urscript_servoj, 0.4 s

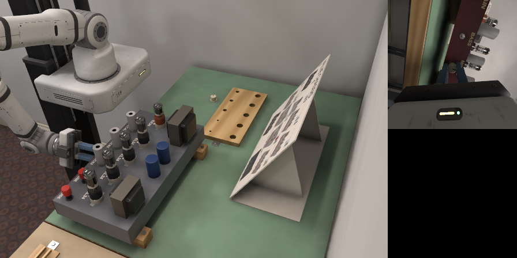R joints 93 65 129 81 85 54, 262 -296 60, 99 12 -5, 0 38 92, 19. Torso joints 534. Base. Camera 901 -896 795, -36 69 -62, 90 42 -6
servoj([1.6317, 1.1336, 2.2589, 1.4064, 1.4763, 0.9352])
rq_move(211)
set_torso([0.534])
set_base([0.000, 0.000, 0.0000])

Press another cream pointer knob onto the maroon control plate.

servoj([1.6370, 1.1309, 2.2551, 1.3924, 1.4730, 0.9426])
rq_move(171)
